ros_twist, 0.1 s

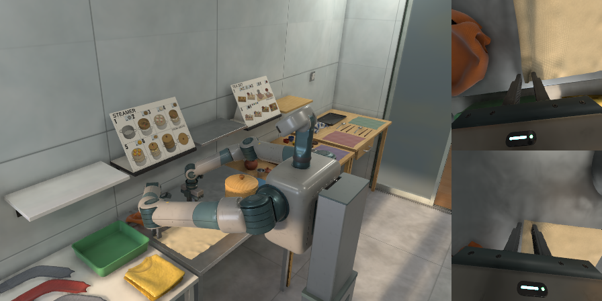R 732 -111 16, 0 0 -100, -100 0 0, 28. L 735 143 15, -1 0 -100, -100 0 1, 28. Base. Camera -455 1052 1126, 58 -71 -40, -77 -64 1

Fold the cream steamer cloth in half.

right_twist: {linear: {x: 0.035, y: -0.003, z: -0.003}, angular: {x: 0.00, y: 0.00, z: 0.00}}
right_gripper: {position: 0.028}
left_twist: {linear: {x: 0.037, y: 0.001, z: -0.001}, angular: {x: 0.00, y: 0.00, z: 0.00}}
left_gripper: {position: 0.028}
cmd_vel: {linear: {x: 0.000, y: 0.000}, angular: {z: 0.00}}
